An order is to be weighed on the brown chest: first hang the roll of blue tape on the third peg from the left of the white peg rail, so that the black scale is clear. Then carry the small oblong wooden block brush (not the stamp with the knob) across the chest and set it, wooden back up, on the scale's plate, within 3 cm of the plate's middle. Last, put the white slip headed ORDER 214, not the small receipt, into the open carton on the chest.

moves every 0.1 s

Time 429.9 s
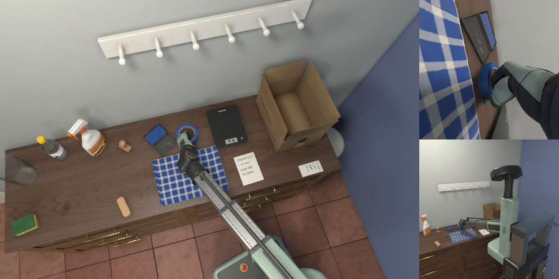C568 R480847390545579542433499574016t515531625i521563625m504561626r487561622e492798331

Ri500496500m500500499r500501500
Rt500503499i501500500m500499499r501500500
Rt501518495i500495498m500496498r500499500
Rt503528490i500489496m500492497r500497499
Rt503527490i499487495m500491496r500497499
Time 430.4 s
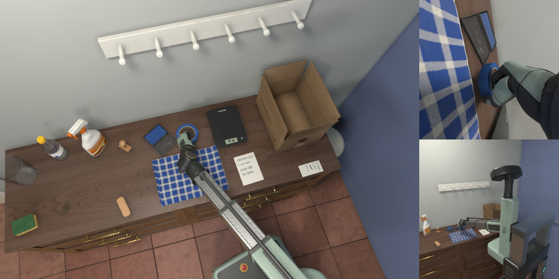C568 R480847390545579542433499574013t515533624i521561625m504560625r487561621e492798331

Rt502525490m501490496r500496499
hold
R501497500t502525490i500487495
R501490500t503526489r501496499
R501481500t503527489i500486495m500490496
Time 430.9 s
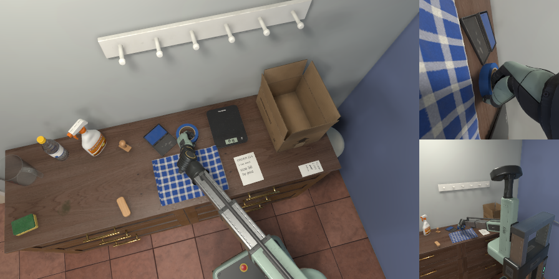C568 R480846389546579542433500574012t516533624i521560625m505560625r487559621e492798331

R503470499
R506463497t503529487i499485494m500488494
R507464496t504533485i499483493m500487494
R506471496t504534484i499482493m501486494r500499500
R503483498
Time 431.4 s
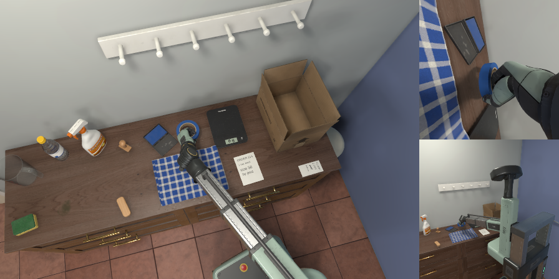C568 R482833388545579542433500574011t516534624i521560625m504560625r488556620e495786329

hold
Rr500498499
hold
hold
R502492500502502502500
R503483500504503504500
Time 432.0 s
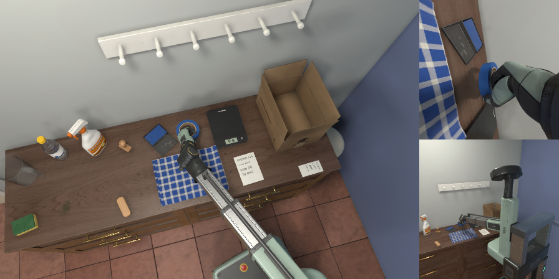C568 R482831388545579542433499574011t515534624i521560625m505561626r488554620e495784329

R504470499508505507500
R504461498511507509500
R505453497514509511500
R506448497515510512500
R506446497515511512500
